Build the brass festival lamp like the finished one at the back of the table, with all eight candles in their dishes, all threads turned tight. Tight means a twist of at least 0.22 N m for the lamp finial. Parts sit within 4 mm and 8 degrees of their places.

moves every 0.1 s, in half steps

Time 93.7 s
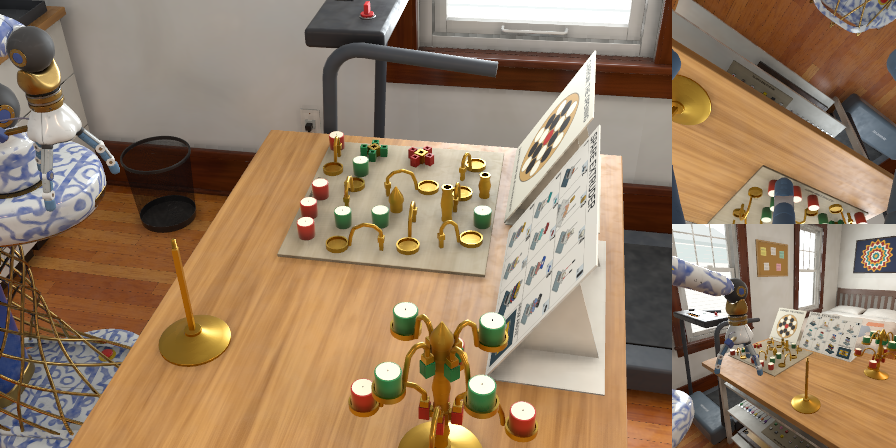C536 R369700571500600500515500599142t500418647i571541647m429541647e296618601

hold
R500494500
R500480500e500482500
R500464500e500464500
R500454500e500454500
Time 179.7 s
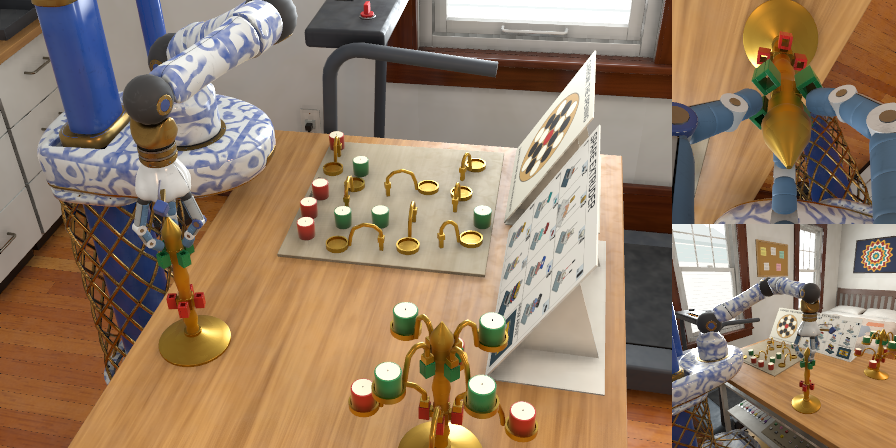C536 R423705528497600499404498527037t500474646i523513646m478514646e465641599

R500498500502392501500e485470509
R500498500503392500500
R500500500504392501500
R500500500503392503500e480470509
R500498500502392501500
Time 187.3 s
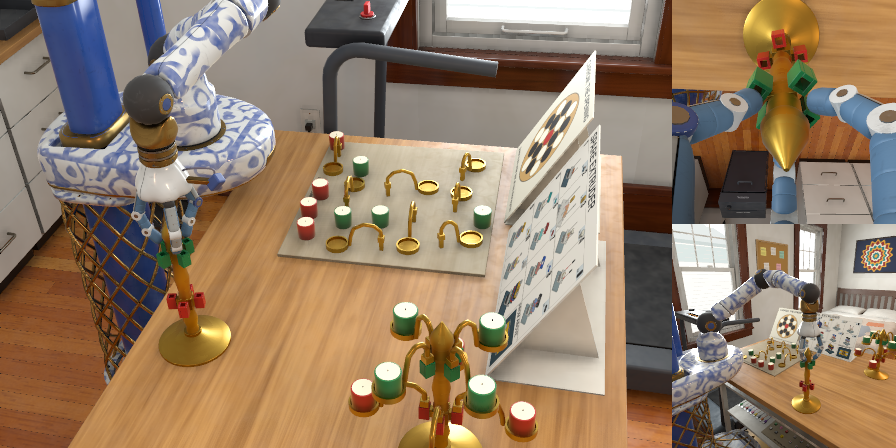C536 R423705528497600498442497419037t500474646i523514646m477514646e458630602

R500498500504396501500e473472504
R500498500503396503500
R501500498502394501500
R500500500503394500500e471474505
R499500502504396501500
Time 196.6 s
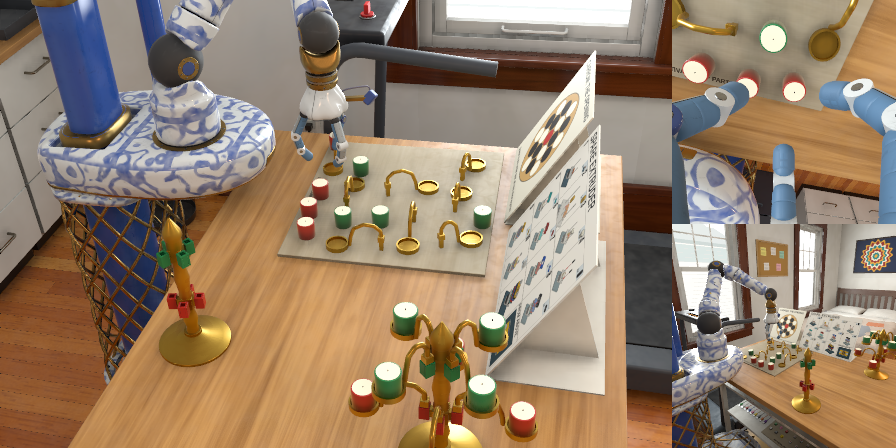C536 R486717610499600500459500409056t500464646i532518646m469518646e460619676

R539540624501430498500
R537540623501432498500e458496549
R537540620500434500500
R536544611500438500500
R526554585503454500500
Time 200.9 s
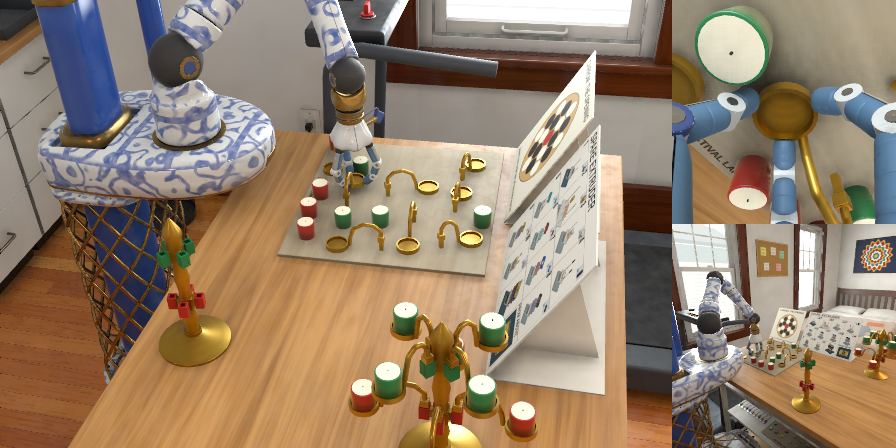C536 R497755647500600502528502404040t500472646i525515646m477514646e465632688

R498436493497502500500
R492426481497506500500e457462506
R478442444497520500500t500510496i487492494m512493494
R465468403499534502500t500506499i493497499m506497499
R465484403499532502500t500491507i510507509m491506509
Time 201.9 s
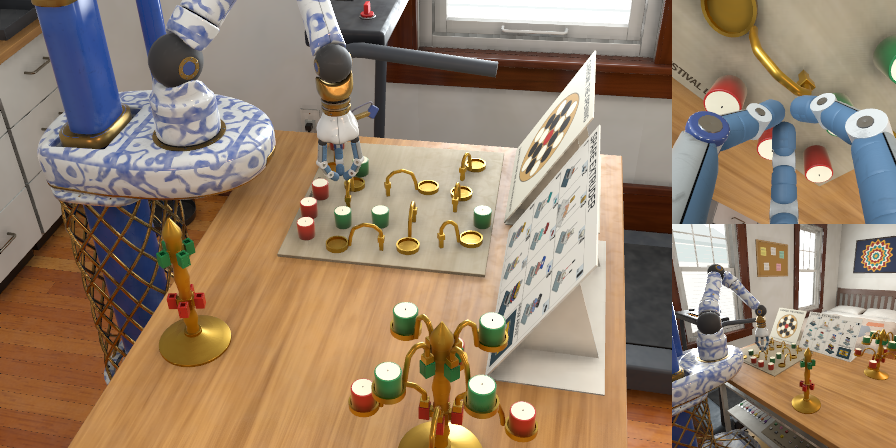C536 R490741629500600500506500400008t500492646i512507647m489507647e462623681

Ri496498500m504497500
Rt500492500i501501500m498501500
Rt500486500i507504500m492504500
Rt500481500i512507500m487507500
Rt500482500i515509500m484509500
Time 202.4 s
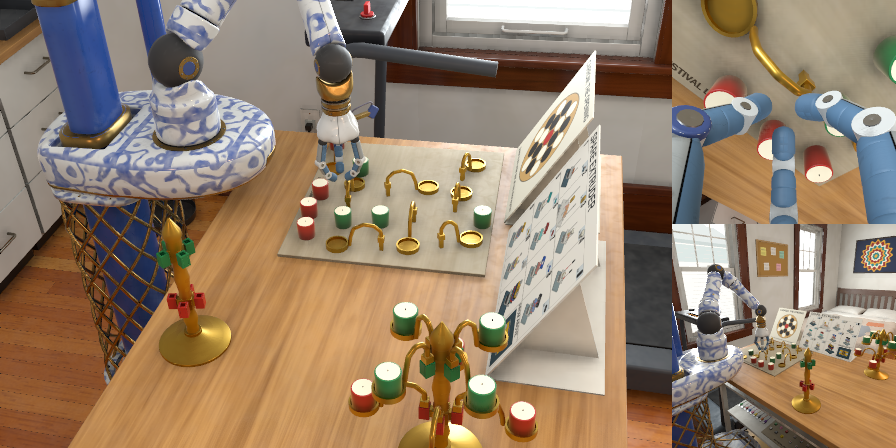C536 R490741629500600500507500400026t500478647i517510647m482510647e462623681

Rt500483500i516509500m484509500
hold
Rm494504500
hold
Rt500499500
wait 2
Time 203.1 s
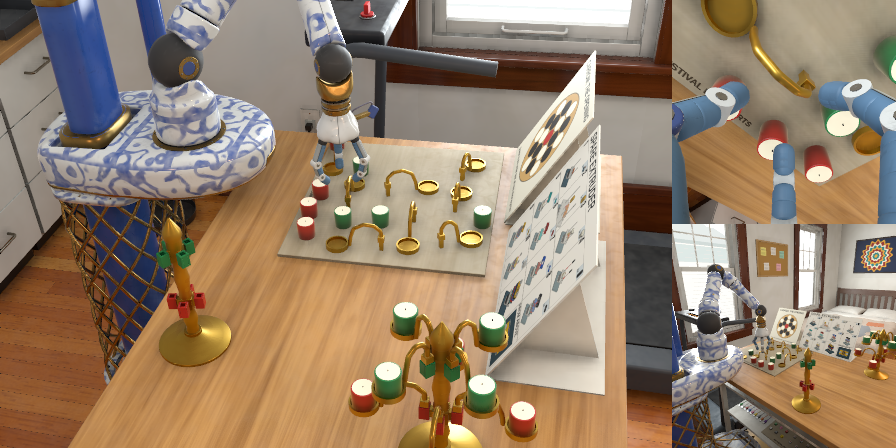C536 R490741629500600500507500400056t500464647i531518647m469518647e462623681

R506498515500494500500
R512496530500488500500t500499500i501500500m499501500
R518496548500482500500
R522496556500478500500t500499500i501501500
R522496556500478500500
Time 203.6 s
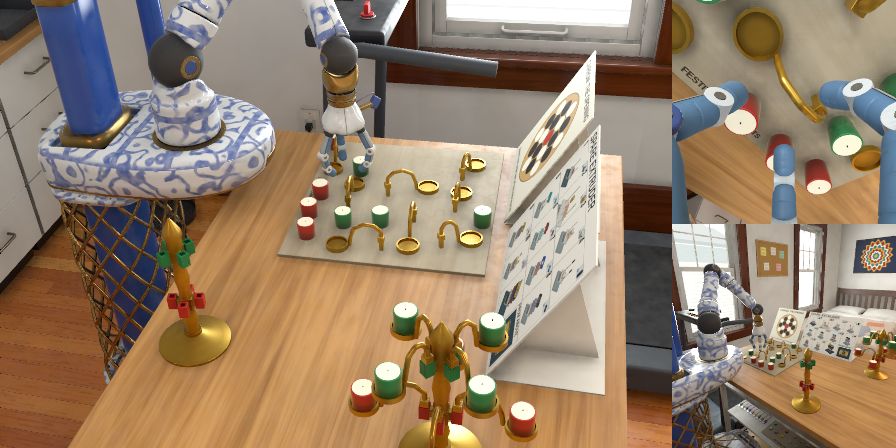C536 R494740638500600500519500402058t500463647i532518647m468519647e458622685

R521494550501480498500
R517496539501486498500e486502520
R511498527500490500500
R506498515500494500500
hold
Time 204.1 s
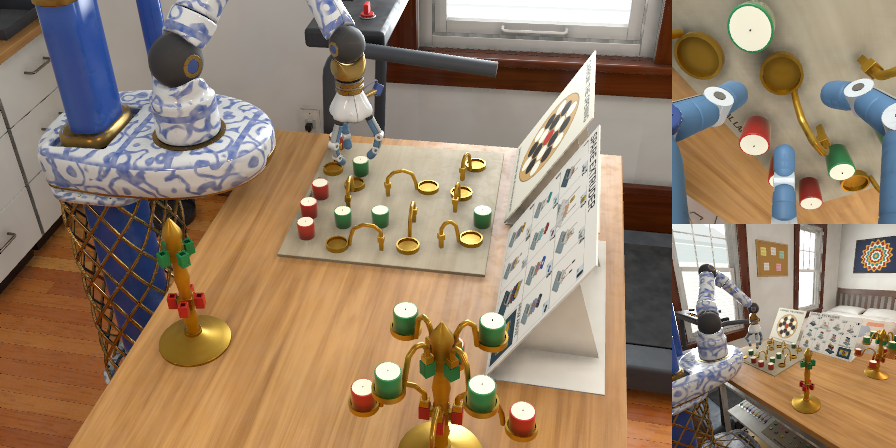C536 R498739647500600500530500405058t500463647i532519647m468519647e455623690

R500500500
hold
R500502500t500502500i498499500m502499500
R497516500t500504499i495497499m505497499
R494534501t500502500i498499500m501499500
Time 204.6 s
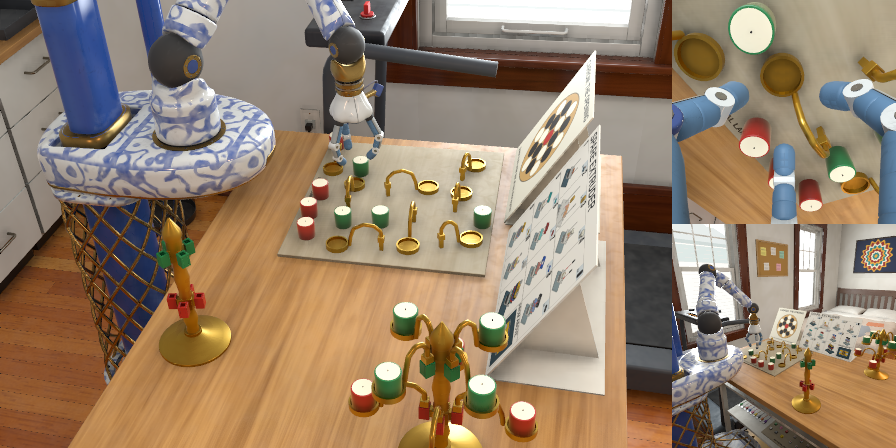C536 R497741647500600500531500405055t500465647i531518647m470518647e455623690

R497550500
R498558499503500500500
R500558500i501500500
R500552500e533532494
R498540499e525528497
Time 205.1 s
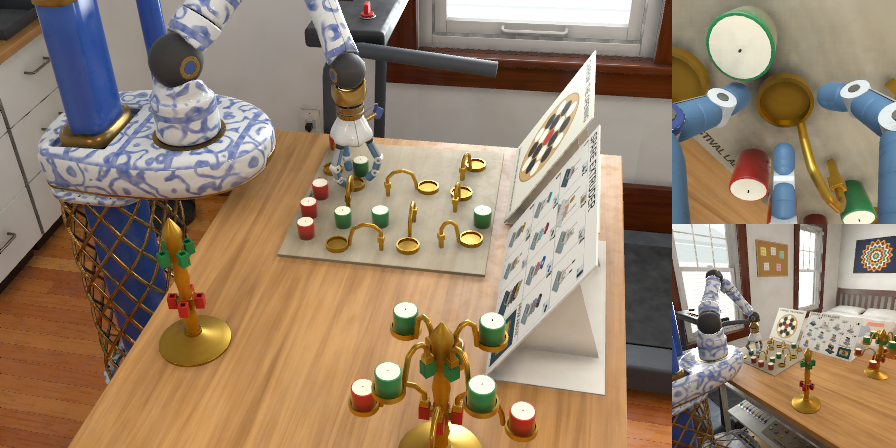C536 R497755648500600501531501405054t500465647i530517647m470518647e465630688

R498528499501500498500e519518495
R500514500
hold
hold
Rt500503500i498499500m502499500
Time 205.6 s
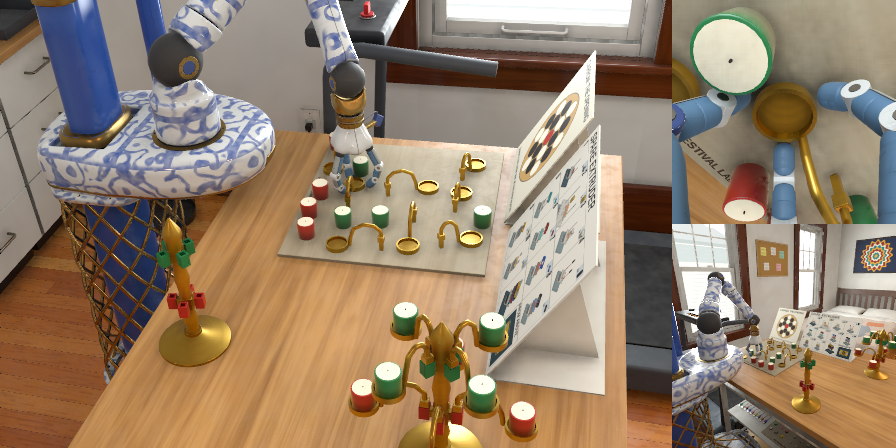C536 R497759647500600501530501405054t500465647i530517646m470518646e467633688

Rt500505500i496498500m504498500
Rt500505500
Rt500505500i496498500
Rt500505500i496498500m504498500
Rt500500499
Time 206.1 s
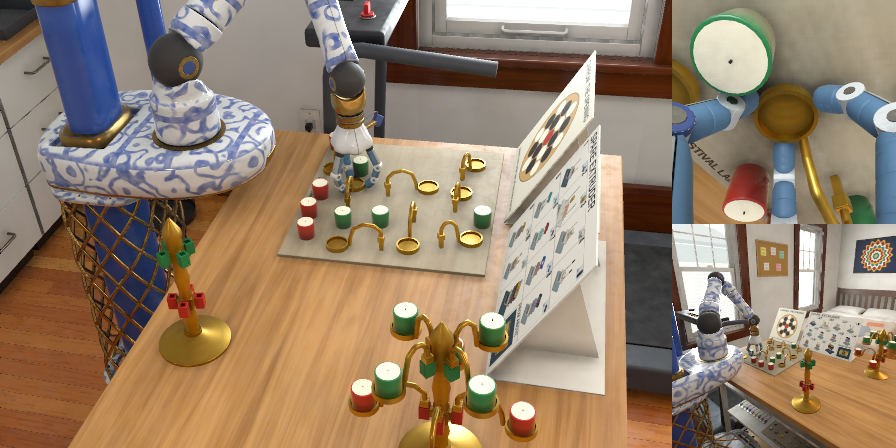C536 R497759648501600501531501405045t500472647i527516647m473516646e467633688

Rt500499500i501500500m503498501
Rt500502499i499499499m500500501
Rt500510497i490494496m508495497
Rt500516494i481489492m517490492
Rt500520492i476486489m523486489
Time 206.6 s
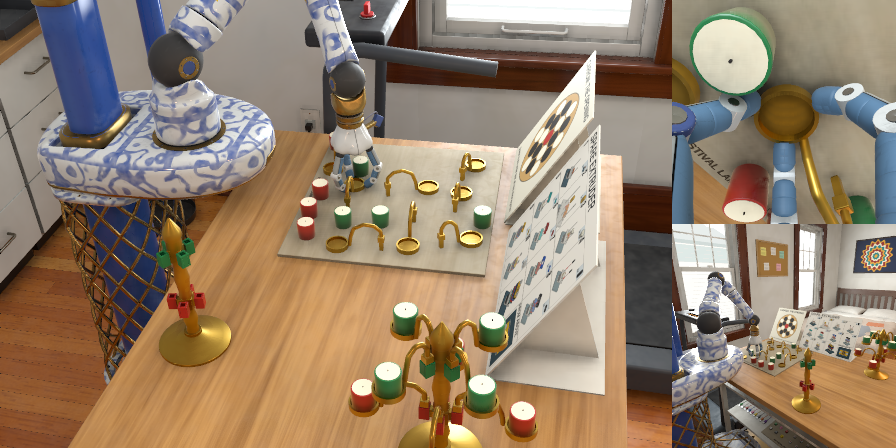C536 R497759647500600501531501405041t500473646i525516646m475515645e467633688

Rt500518493
Rm522488490
R500494500
R500486500
R498472499
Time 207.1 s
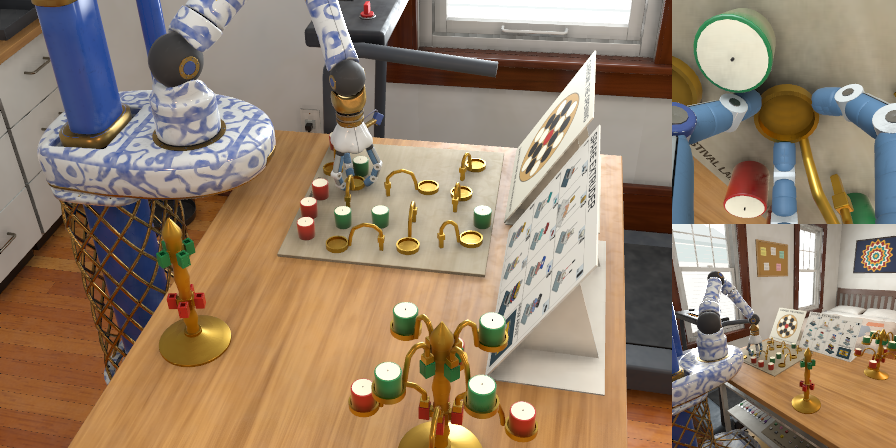C536 R497757647501600502531501405041t500474646i525516646m475515646e466632688

R498458499
R498436493499502502500
R494426479496506502500e457464506
R480442442497520500500e480474486
R464466404499534502500
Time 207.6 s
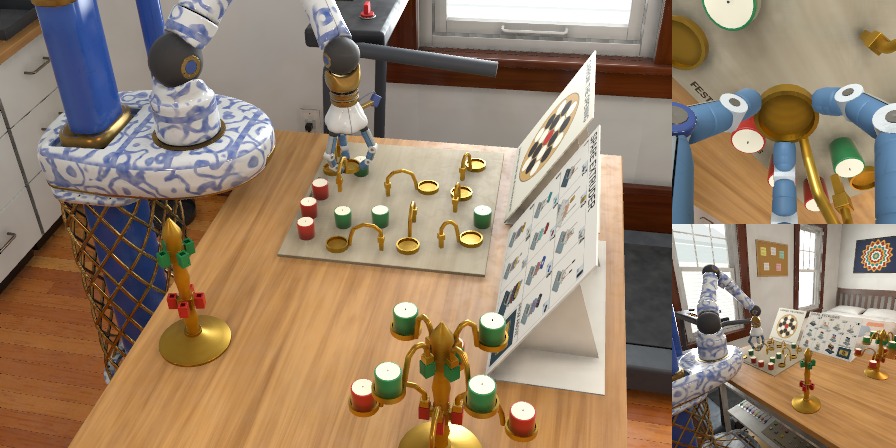C536 R495743642501600500524500403041t500474646i525516646m476515646e458623687

R457480378499542502500
R454484373499544502500e539502436
R452486374499544502500e541508433
R454488375499542502500e542514426
R454488373497542500500e540518422
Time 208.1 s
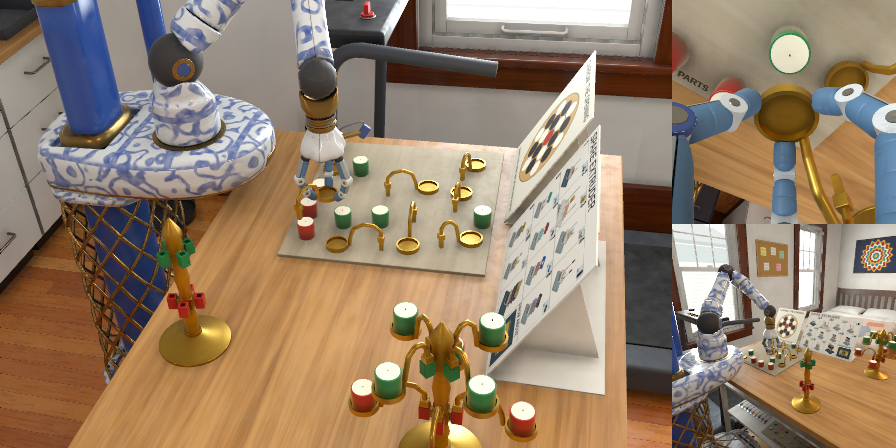C536 R482739606500600501481501402041t500474646i525516646m476515646e468623668

R454486373497544500500e538522418
R455486374499544502500e535524412
R455486374499544502500e530528406
R452486374497544500500e524532404
R452486374497542500500i478485489m522489490e517534403
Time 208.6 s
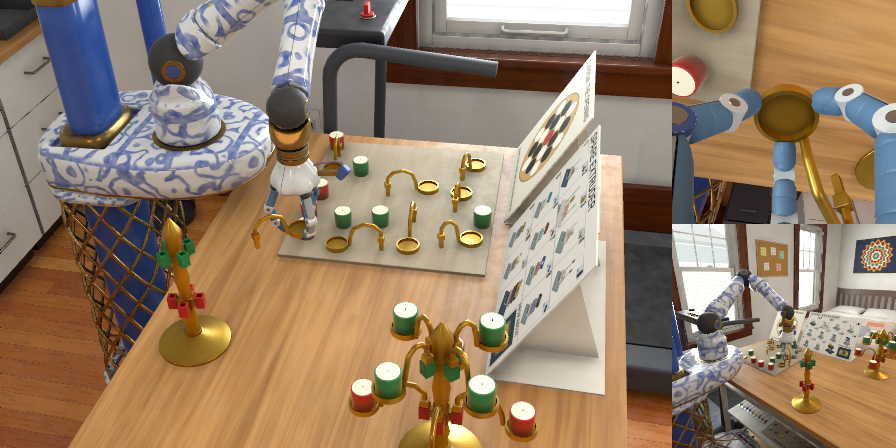C536 R470735572500600501444501417041t500474646i525516646m476515646e477630643

R454486375497542500500e509538399
R457486375498542499500e500540398
R456486377498542499500
R456488382497542500500
R462488397497536500500
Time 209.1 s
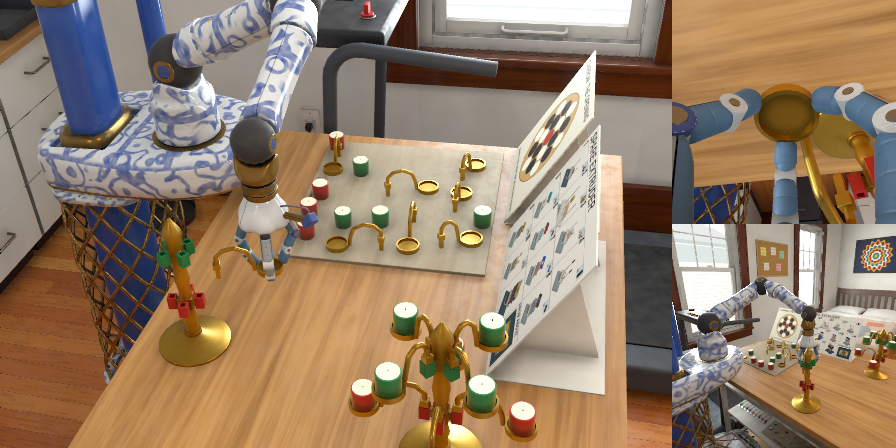C536 R458732539500600501417500444040t500474646i526515646m476515646e476641616

R470490416497528500500
R478492438497520500500m520487490e486528450
R486494457497514500500
R495498478498508499500
hold
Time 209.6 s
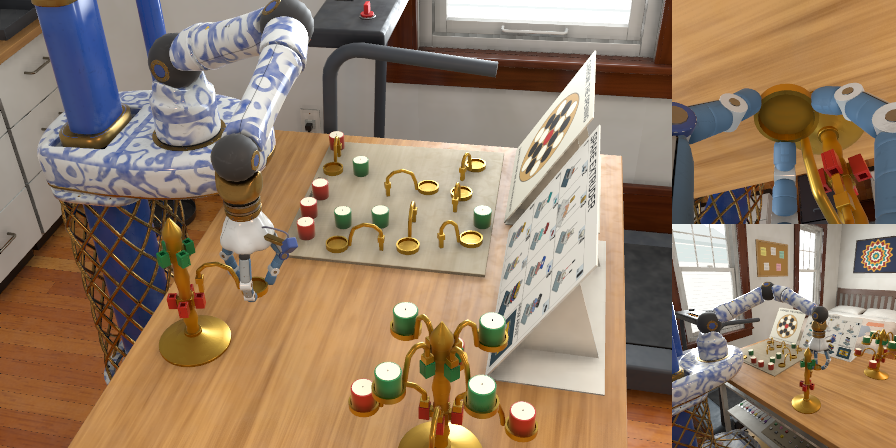C536 R454731527500600500410500457040t500474646i526515646m476515646e472647603

R502498501499500502500
hold
hold
R493506502
R487512503499502502500
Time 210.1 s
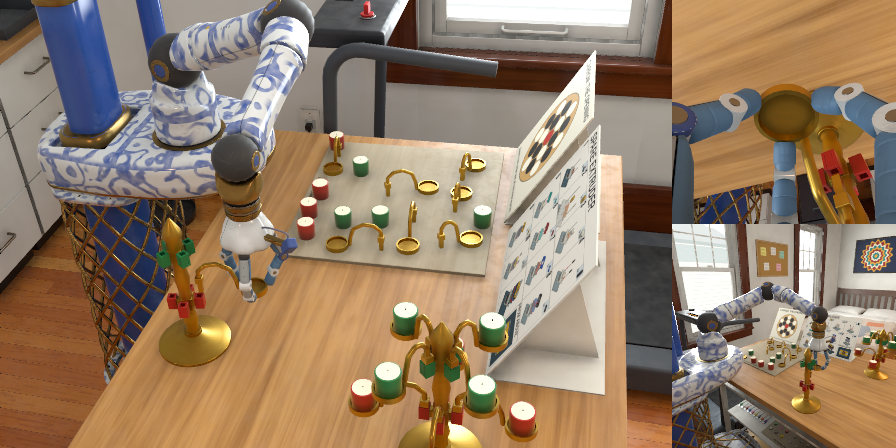C536 R453732527500600500410500457041t500474646i526515646m476515646e472647603

R487512503
R493508502
R499508502500502500500
R500508500
R500506500
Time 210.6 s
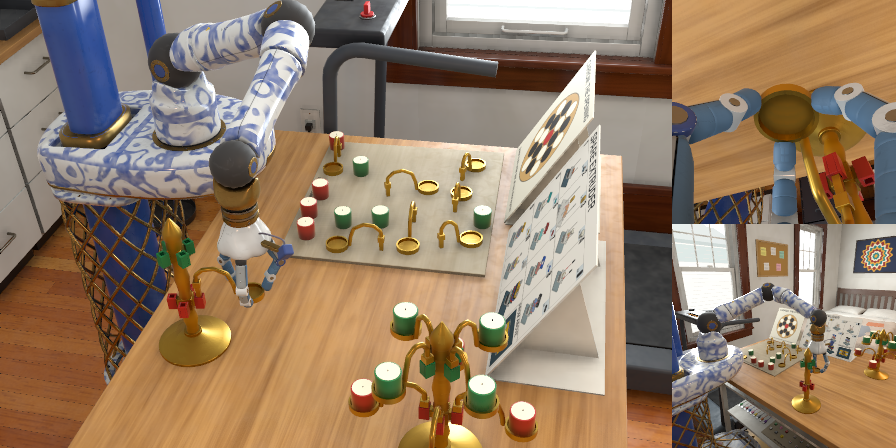C536 R452734527499600500409499459041t500474646i526515646m476515646e472648603

R500504500
R500502500
Ri477487489m521489490
R500500500
hold
R500500500
R500506500
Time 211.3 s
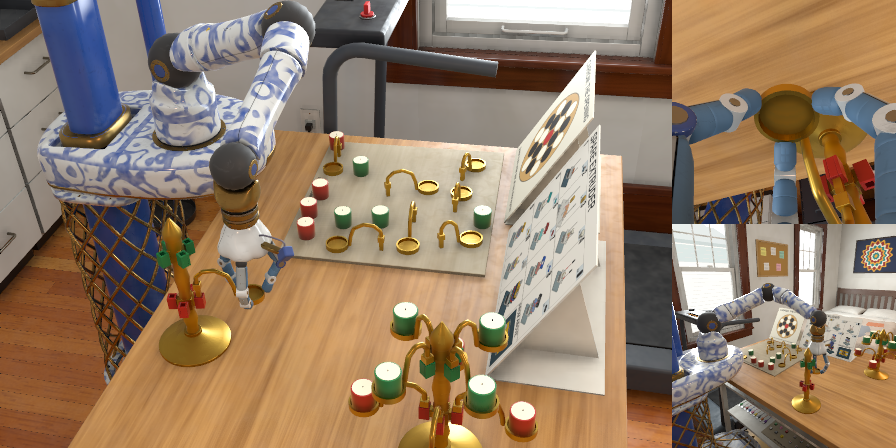C536 R452735527499600499409499459040t500474646i525516646m476515646e472648603

R500514500
R500518500
R500518500t500514495i482489493m516491494
R500512500t500505498i494496498m506497498
Rt500499500i501500500m499500500
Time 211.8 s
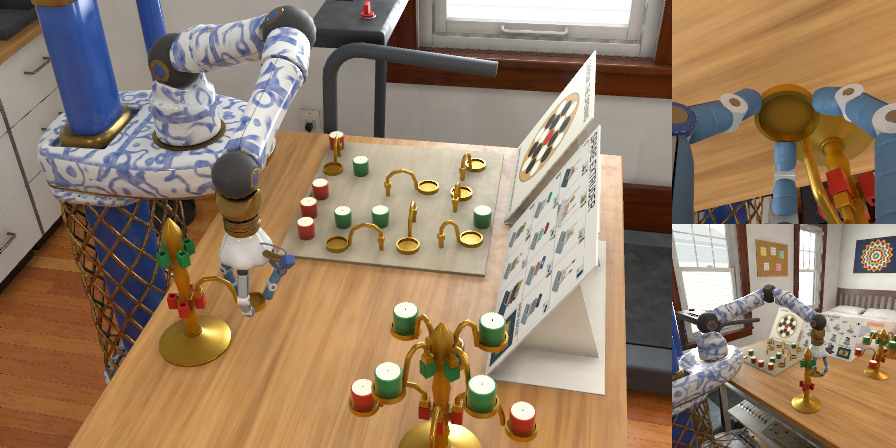C536 R452739527499600500409499459041t500474646i526516646m475515646e472650602

Rt500499500i501500500m499500500
Rt500498500i501501500m499501500
Rt500498500i501501500m499501500
Rt500493500i504502500m496503500
Ri505502500m495502500
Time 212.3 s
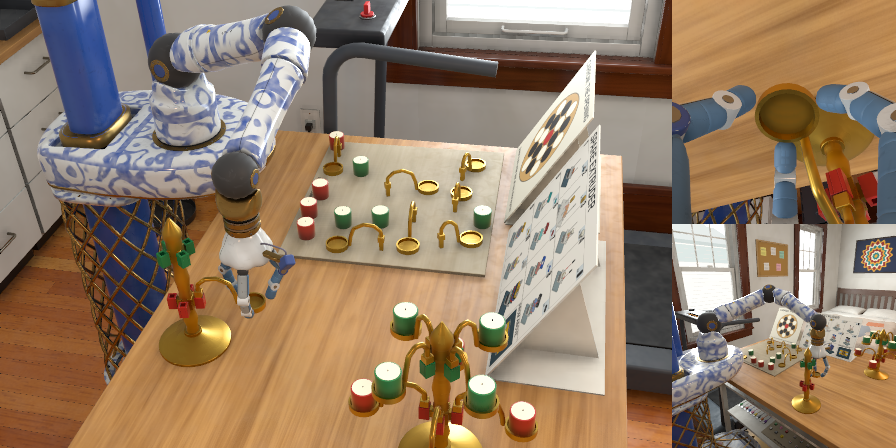C536 R452739527499600499409499459051t500467646i529518646m472518646e472650602

Rt500495500i503501500m496501500
Ri501500500
Rt500499500
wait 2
R502478504500494500500
R507460511500486500500
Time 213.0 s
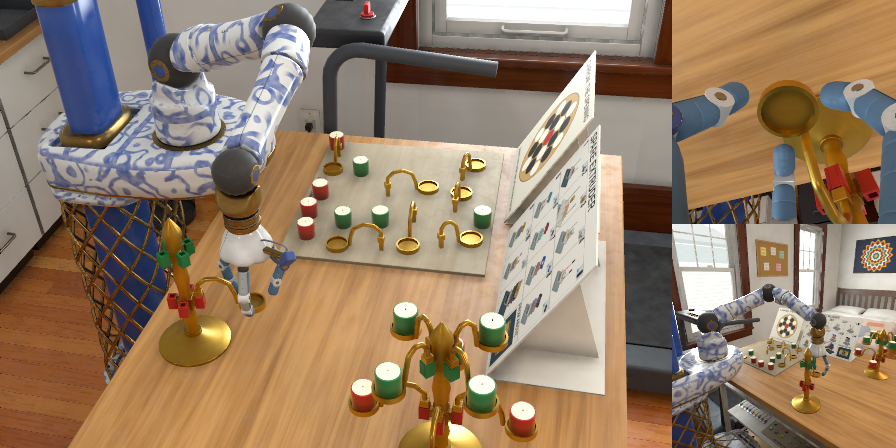C536 R452737528499600499410499456057t500464646i532519647m469518646e472649602

R513460526501472498500
R521472538503456500500e507470536
R528476548502442501500e509466546
R530474555502434501500e506458553
R530474558502430501500e500454554
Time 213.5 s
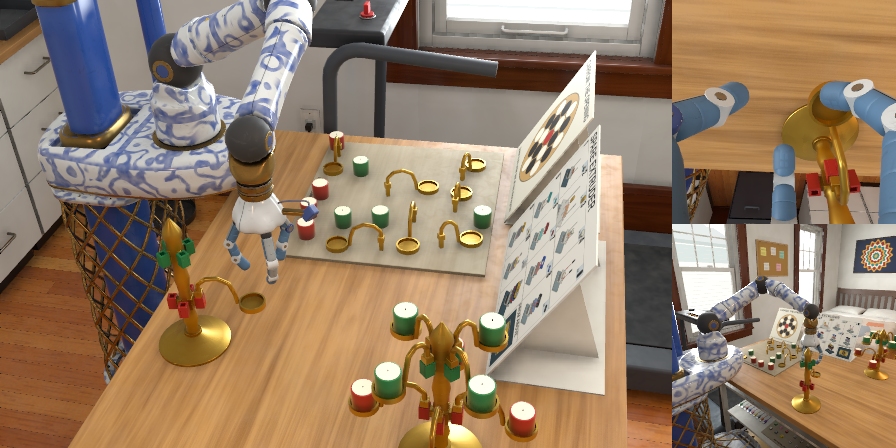C536 R458729540499600499441499420057t500464646i532519647m469518646e473639613

R532474559503430500500e494454555
R533476558503430500500e491456552
R532480556500430500500e488458550
R532486556500430500500e485460547
R532492556502432501500e483464543
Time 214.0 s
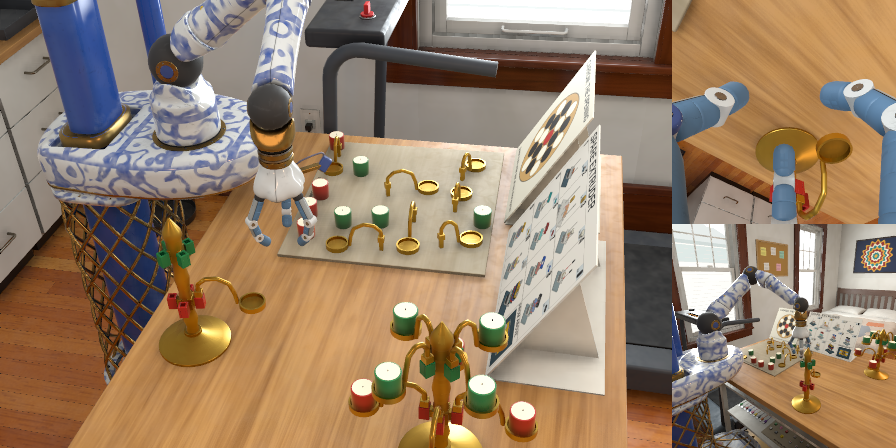C536 R466724553500600499495499400057t500464646i532519647m469518646e471627627

R532498556502432501500e483468537
R532504556503430500500e482472535
R530510555503430500500
R531516554500430500500
R531522554500430500500
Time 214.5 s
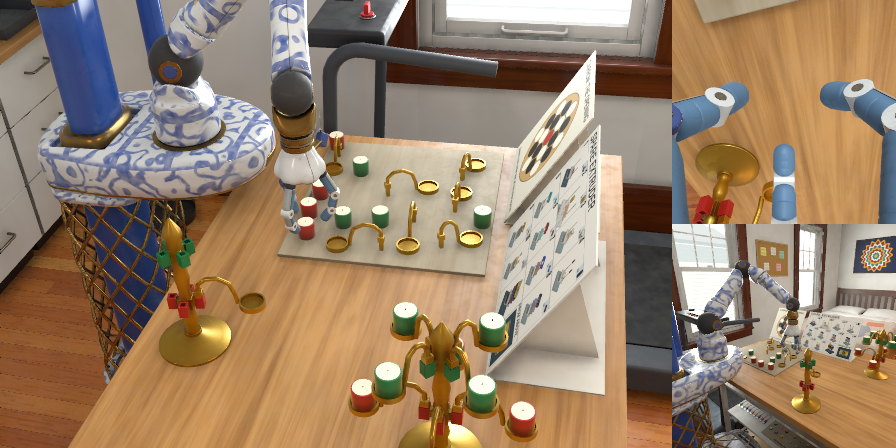C536 R475726570500600499561500421057t500464646i532519647m469518646e466619636

R530526555502430501500
R530530555502432501500e495492516
R531532554500432500500e497494513
R531534554501432498500e497496510
R528532551501434498500
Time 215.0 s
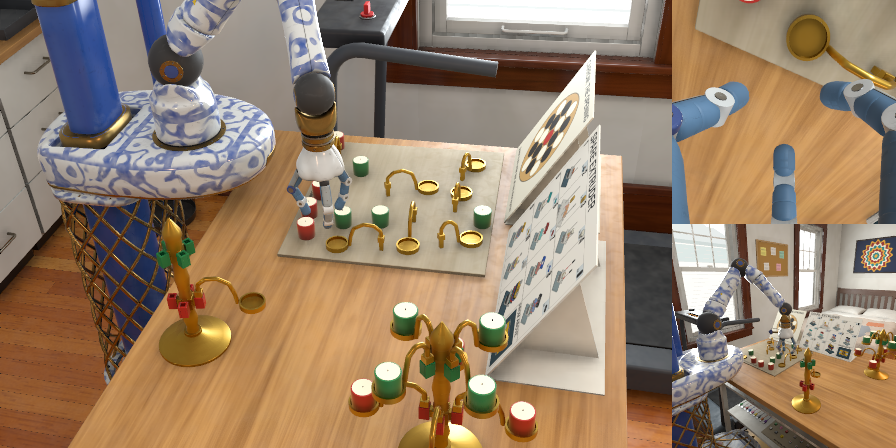C536 R483734583500600500595500467057t500464646i532519647m469518646e464617640

R523526544500444500500
R521520538500454500500
R516516528500466500500
R511512519501476498500
R505506509501488498500
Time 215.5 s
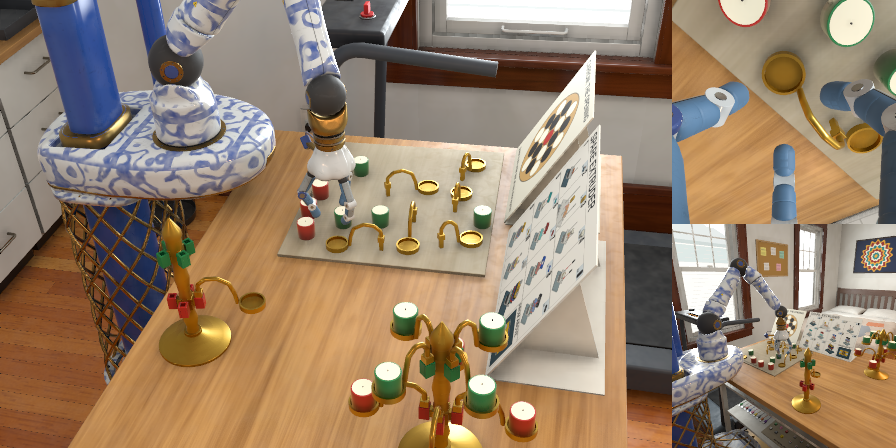C536 R488740592500600500600500507057t500464646i532519647m469518646e464616641

R502500501500496500500
hold
R500500500
R498502499t500501500i499499500m501499500
R498516499t500503499i496497499m504498499
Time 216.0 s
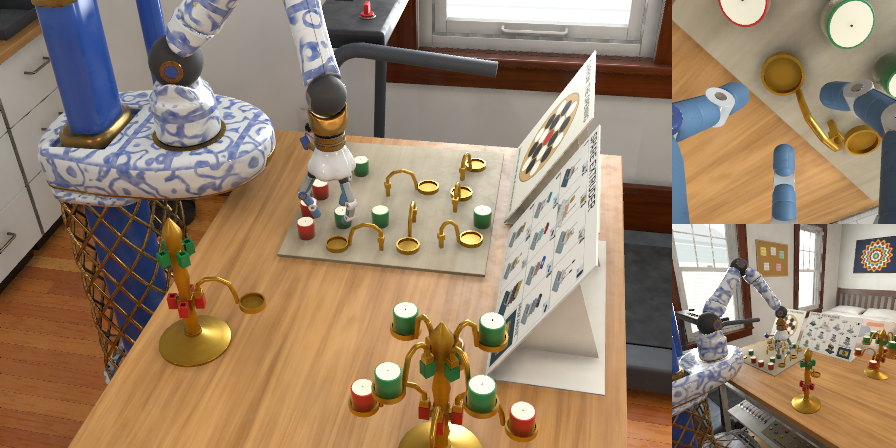C536 R488740592500600500600500508056t500464646i531518646m469518646e464617641

R498534496502500501500t500501500i499499500m501499500
R500548497t500503499i496497499m504498499
R498556499t500499501i501500501m499501501
R499558502499500502500
R500554500m498501501e529536483
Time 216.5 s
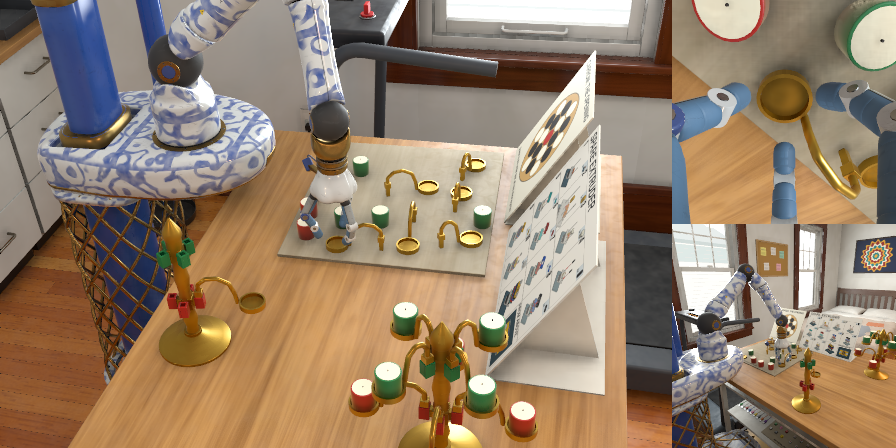C536 R487754592498600500600502508053t500465647i530517647m470517647e470624636

R500540500i501501500e523528488
R500526500502500501500
R500512500
R500506500
hold
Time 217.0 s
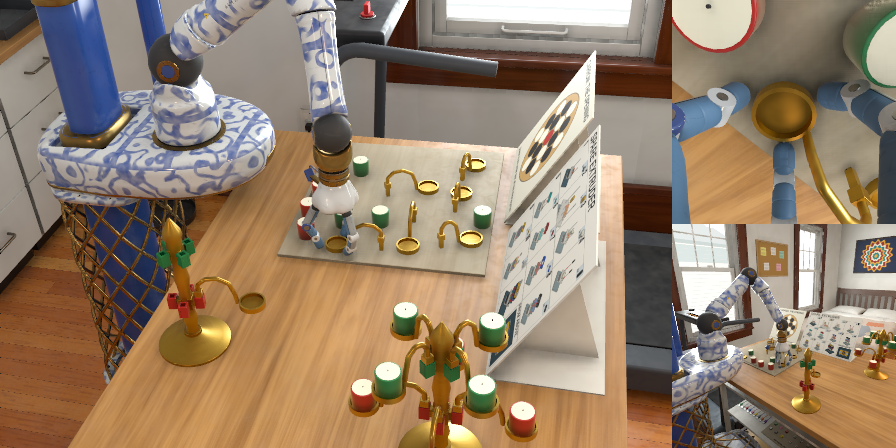C536 R487759592498600501600502508054t500465647i530517647m470517646e474628634

hold
R500502500t500505500i496498500m504498500
R500500500
Rt500506500i496498500m504498500
Rt500506500i496498500m504498500
Rt500501500i496498500m504498500
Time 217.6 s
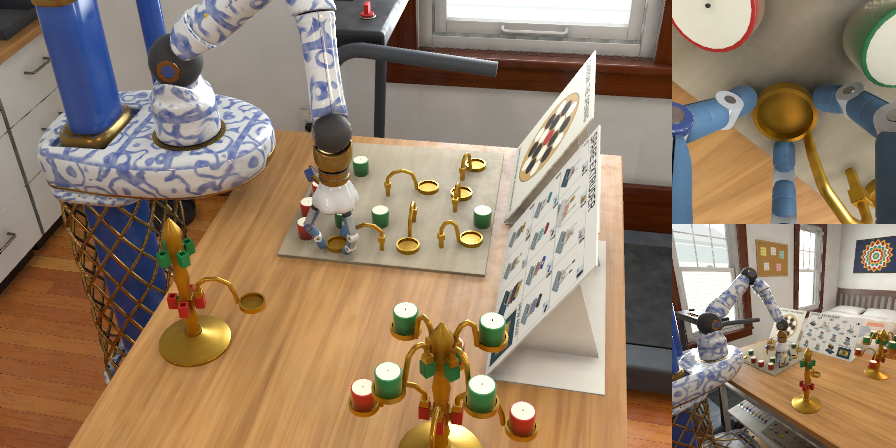C536 R488759592498600501600502508044t500471647i527516647m474515646e474628634

Rt500501499i499500500m500499500
Rt500508497i491494497m508495497
Rt500516494i483490492m517490492
R498502499t500520492i477486488m523487489
hold
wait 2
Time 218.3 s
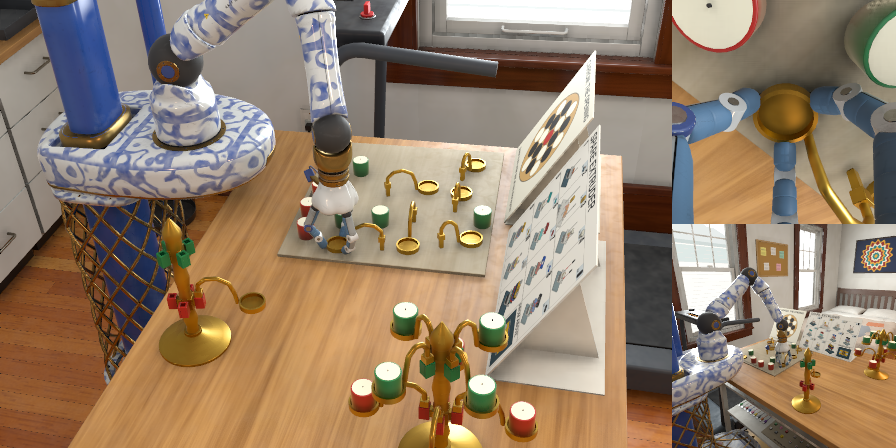C536 R487759592498600501600502508041t500473646i525514646m476515646e474628633

R499494502
R499484502
R497472497500502500500
R490462490498508499500
R475452474498522499500
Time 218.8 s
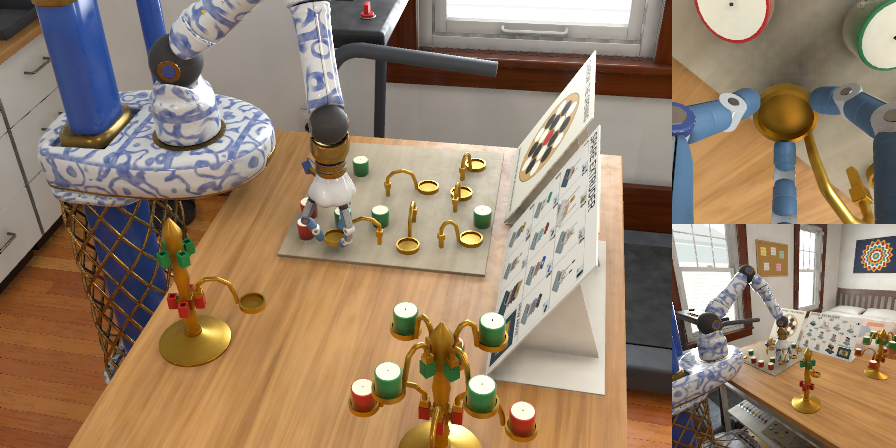C536 R486752590498600500600502504041t500473646i525514646m476515646e471625635

R454442458498536499500
R437432444500550500500
R426424435500558500500
R418424433498564499500e465472492
R406432435498568499500e469478488
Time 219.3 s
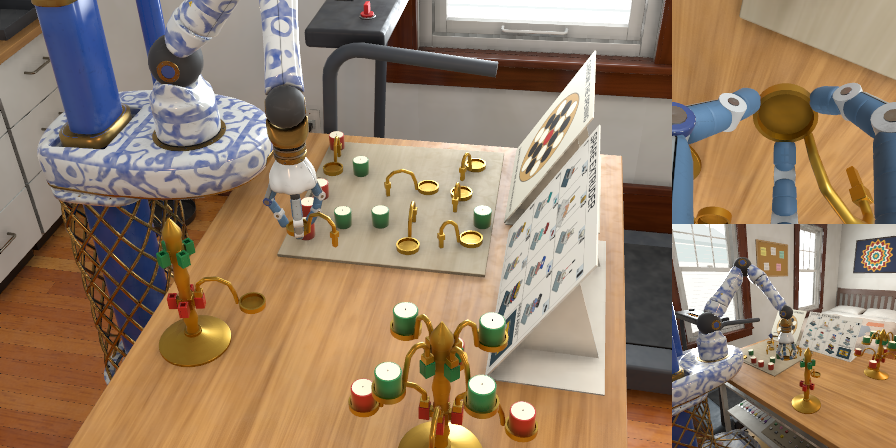C536 R467734575500600500589500455041t500473646i525514646m476515646e462616633

R394448440498570499500i477488489m521486489e475488477
R385466445500570500500
R380486454499568502500
R380502464499562502500
R392510475499554502500
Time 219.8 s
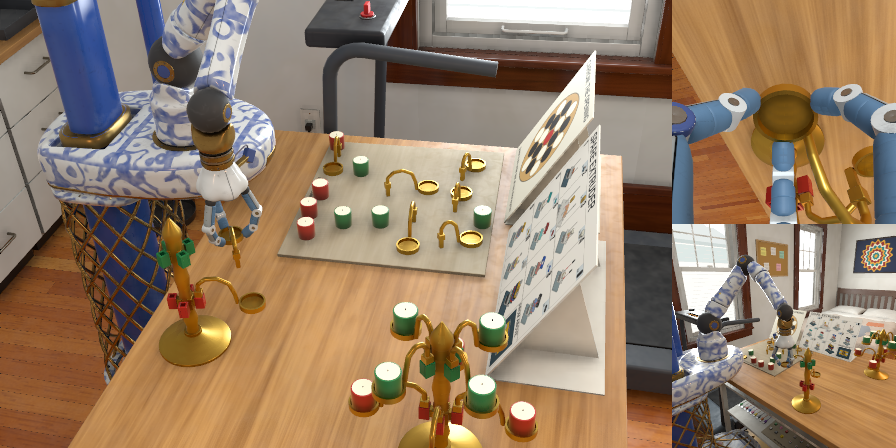C536 R437729562501600500547500412041t500473646i525515646m475514646e456615624

R411512480499544502500e494516454
R436510487499532502500e498516465
R455506492499522502500i478486489m523488489
R477502497
R493500499
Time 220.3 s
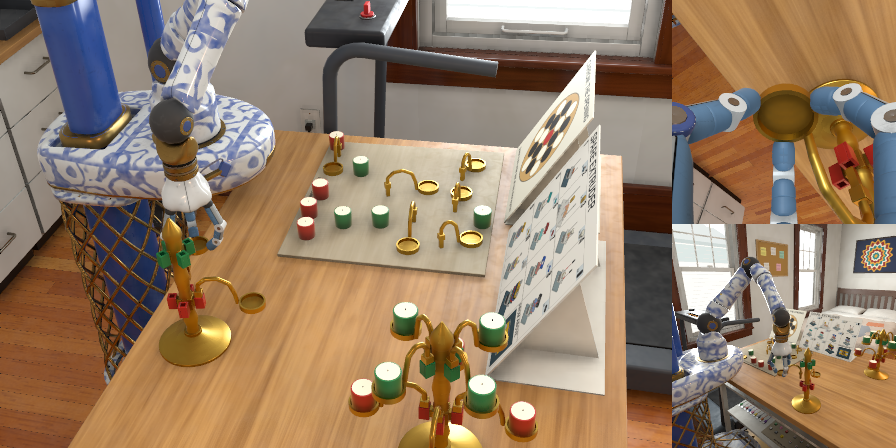C536 R424731559500600500527500404041t500473646i525515646m475514646e454617615

hold
R500498500500500500500
hold
R501500498
R501506493500502500500
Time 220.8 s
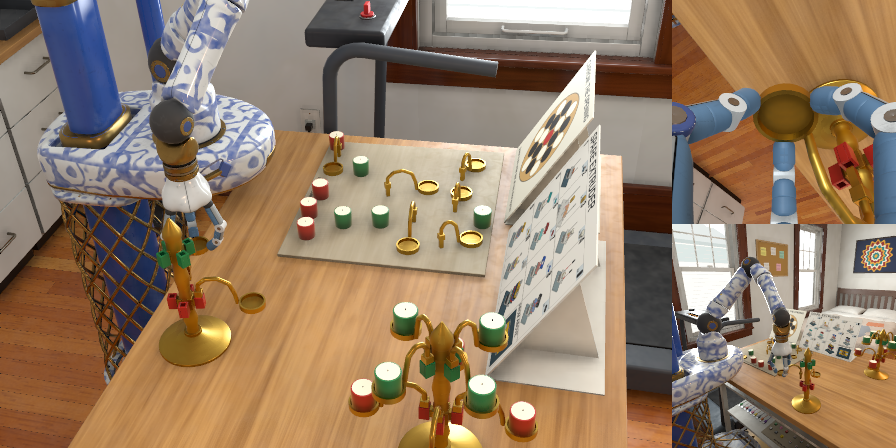C536 R424731559500600500527500404041t500473646i525515646m475514646e454617615

R499510489500506500500
R498510490
R501508496
R500506500
R500506500
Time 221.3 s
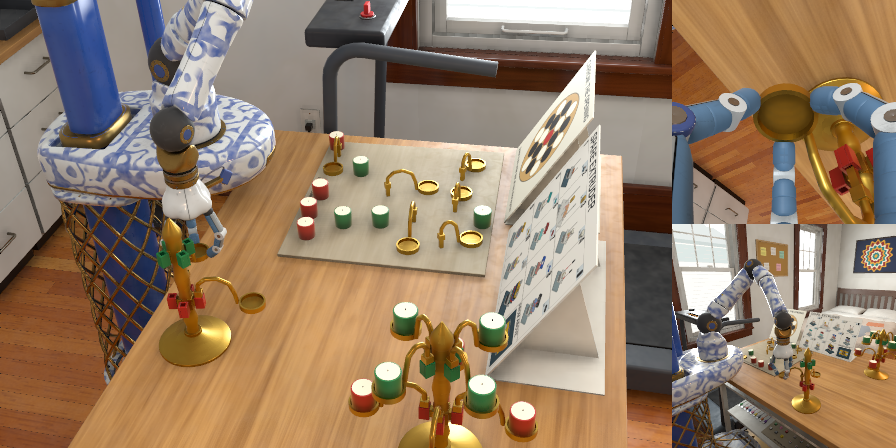C536 R424734557500600500524500403041t500473646i525515646m475514646e455619612

R500506500
R500506500
hold
hold
hold
R500508500
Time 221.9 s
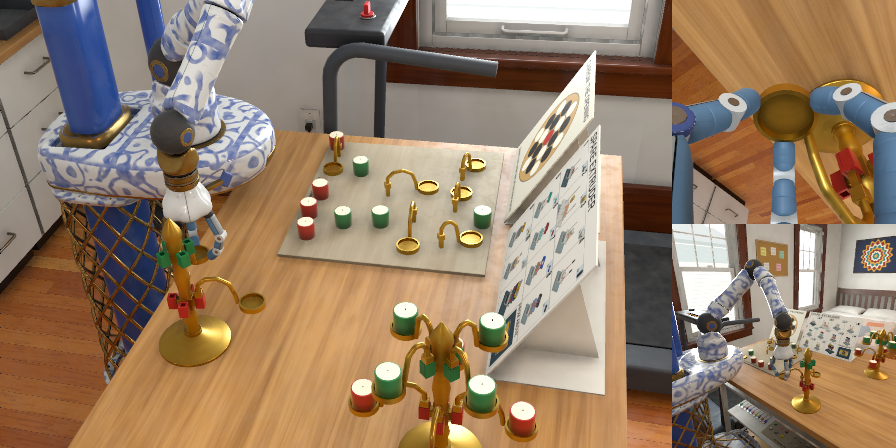C536 R424735557500600500524500403041t500473646i525515646m475514646e455620611

R500516500
R500518500499502502500
R500516500t500513495i483490492m518490492
R500510500t500505499i494497498m506497498
R500504500t500499500i501500500m499500500
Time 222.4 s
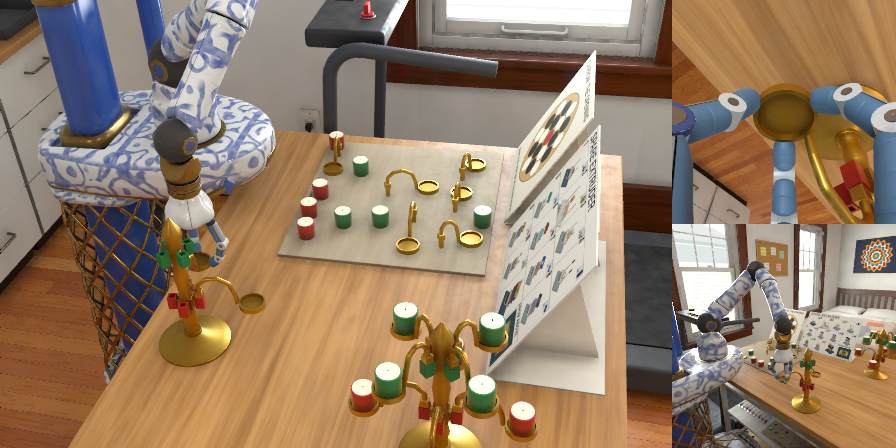C536 R424739558499600500523500403041t500473646i525515646m475515646e455622609

Rt500499500i501500500m499500500
Rt500498500i501501500m498500500
Rt500498500i501501500m498501500
Rt500494500i504503500m495503500
Rt500494500i504502500
